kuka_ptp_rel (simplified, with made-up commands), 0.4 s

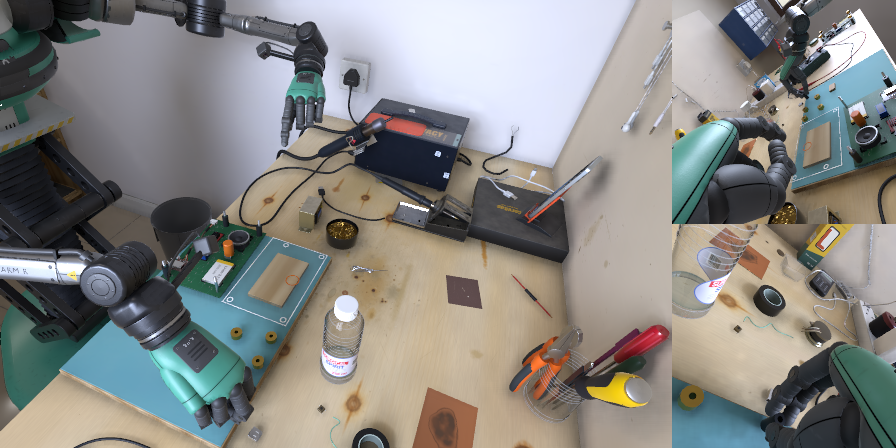R joints 65 21 -46 55 27 -57 33, 734 -218 41, 7 -2 -100, 99 -12 7, 3, tips 15 38 124, 24 56 125, 6 56 125, -10 40 62, -21 39 55. L joints 69 61 -58 80 126 -61 -67, 577 248 168, 14 -33 -93, -34 87 -36, 0, tips 32 -78 95, 29 -110 121, 6 -41 64, -10 -37 59, -22 -37 54. Torso joints 218. Base. Camera 926 -399 558, -27 72 -64, 91 41 7

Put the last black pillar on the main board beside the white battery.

R: PTP_REL {A1 0.79, A2 0.78, A3 0.58, A4 2.49, A5 0.43, A6 -2.76, A7 -0.10}
R: GRIP(0.0)
R: SET_thumb({thumb_x 0.2, thumb_y -1.3, thumb_z 0.5})
R: SET_ring({ring_x 0.1, ring_y 0.4, ring_z -2.9})
R: SET_little({little_x -0.8, little_y 0.8, little_z -2.2})
L: PTP_REL {A1 -0.02, A2 0.04, A3 0.01, A4 0.06, A5 0.01, A6 0.02, A7 0.00}
